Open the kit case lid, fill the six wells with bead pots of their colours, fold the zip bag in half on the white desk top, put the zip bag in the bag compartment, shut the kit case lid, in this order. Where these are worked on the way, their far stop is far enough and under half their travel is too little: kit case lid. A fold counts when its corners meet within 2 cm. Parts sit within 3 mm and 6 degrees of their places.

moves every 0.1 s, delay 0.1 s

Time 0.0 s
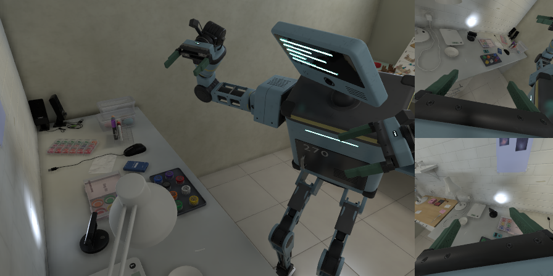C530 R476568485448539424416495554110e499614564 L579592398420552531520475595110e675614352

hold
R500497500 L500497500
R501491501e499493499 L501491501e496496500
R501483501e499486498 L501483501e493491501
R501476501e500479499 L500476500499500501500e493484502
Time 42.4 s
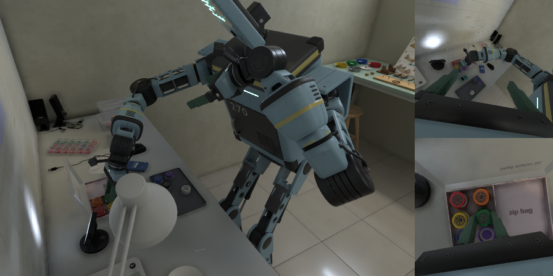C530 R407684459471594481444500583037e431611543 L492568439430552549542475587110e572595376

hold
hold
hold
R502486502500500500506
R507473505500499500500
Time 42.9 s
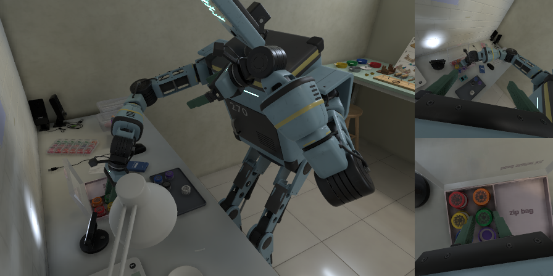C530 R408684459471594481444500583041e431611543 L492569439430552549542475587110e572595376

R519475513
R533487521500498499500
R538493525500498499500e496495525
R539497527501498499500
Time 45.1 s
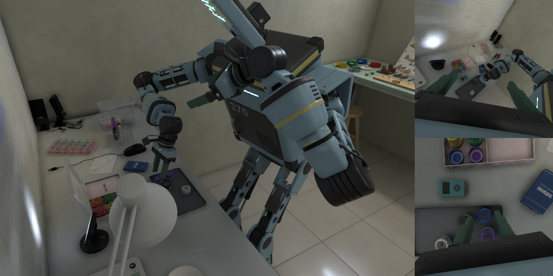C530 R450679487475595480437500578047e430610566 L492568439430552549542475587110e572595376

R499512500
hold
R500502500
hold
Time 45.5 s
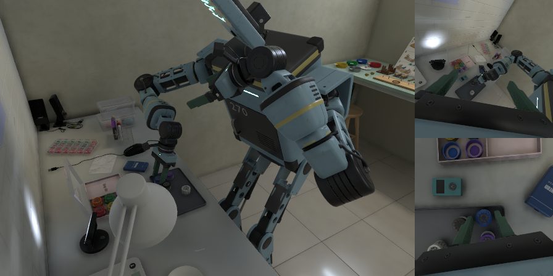C530 R450683487475595479437500578047e431613566 L492568439430552549542475587110e572595376

R500500500501500500482
hold
hold
hold
hold
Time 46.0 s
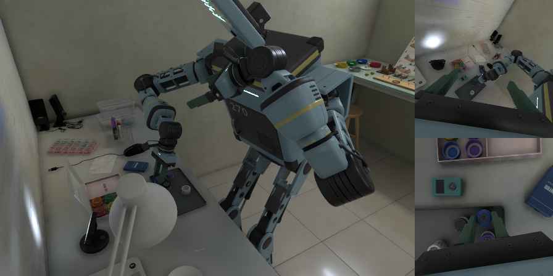C530 R450683487475595480437499578033e431613565 L492568439430552549542475587110e572595376

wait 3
R498483497499501500500
R494468492499502500500
R485473477500502500500e494485482
R477486462501503499500e496490468
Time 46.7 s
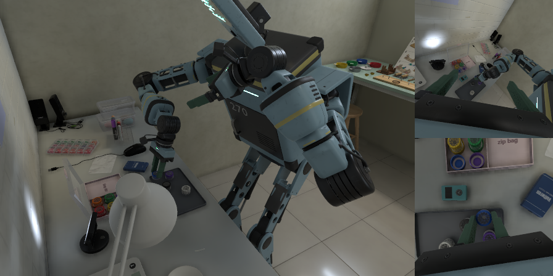C530 R447675484474594480439500579033e430610565 L492568439430552549542475587110e572595376

R472497455501504499500e500497463
R472503455500504500500e503501464
R475507460499503501500e504504467
R480507468499502501500e505504473
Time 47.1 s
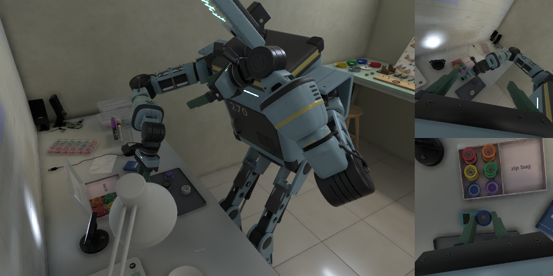C530 R434675463474595482443500582033e430608546 L492569439430552549542475587110e572595376

R488505481
R495502493
hold
hold
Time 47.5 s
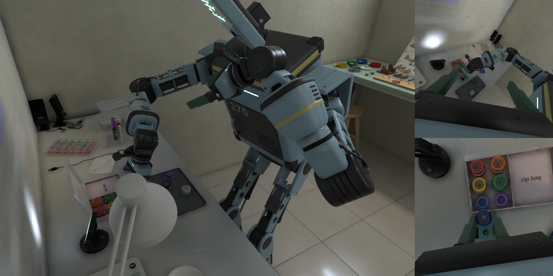C530 R431676458473595482444500583033e431609542 L492569439430552549542475587110e572595376

hold
hold
R490502493
R481504488
R482510489
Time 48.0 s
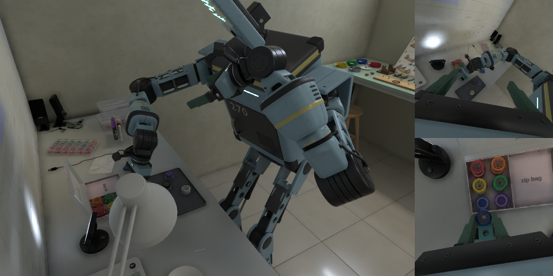C530 R429676457473595482444500583033e431609541 L492568439430552549542475587110e572595376

R488515492
R495513496
R499508499
R500507500
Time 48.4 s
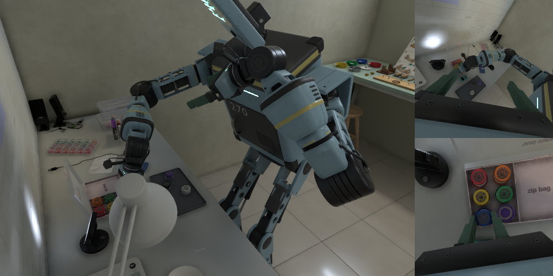C530 R423682453473595482444500583033e432612538 L492568439430552549542475587110e572595376

R500507500500501500510
R500504500500501500508
R500501500500500500500
hold
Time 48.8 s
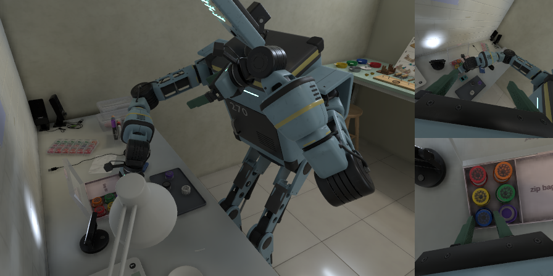C530 R423684453473595482445500583043e433613537 L492568439430552549542475587110e572595376

hold
hold
R502484503500500500506
R507471508
R518475520500499500500e491486520
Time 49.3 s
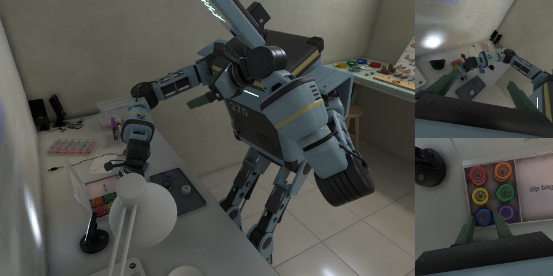C530 R424681454473595482444500583045e432612538 L492569439430552549542475587110e572595376

R529488533500498500500e492492528
R533494539500497500500
R534497539500497499500
R535501539501498499500
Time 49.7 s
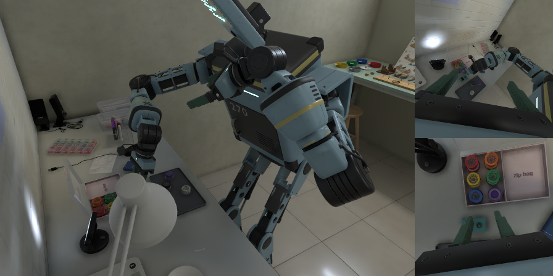C530 R435674466473594481442500581047e429608550 L492568439430552549542475587110e572595376

R535504539501498500500
R534505539501498500500e501503524
R533506539501498499500e502503523
R530506534500498499500e503505520
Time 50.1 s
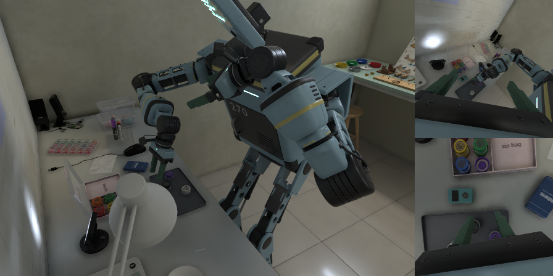C530 R452675486474595480439500579047e429610564 L492568439430552549542475587110e572595376

R524505527500498500500
R514503516
R506502506
R501501501
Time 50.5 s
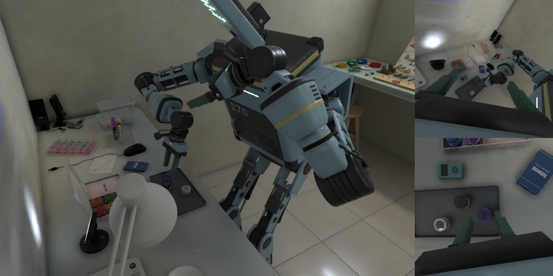C530 R461676495475595480437500578047e430612569 L492568439430552549542475587110e572595376

hold
hold
R499509500
R498518499
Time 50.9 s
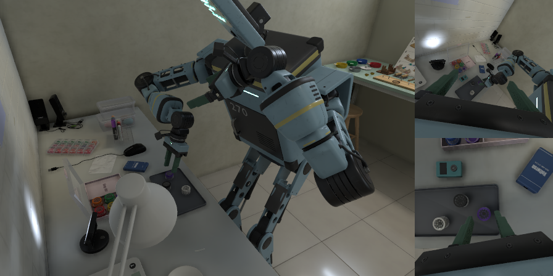C530 R461678495475595480437500578047e431613569 L492568439430552549542475587110e572595376

R499518500
R500512500500499500500
R500506500
R500502500
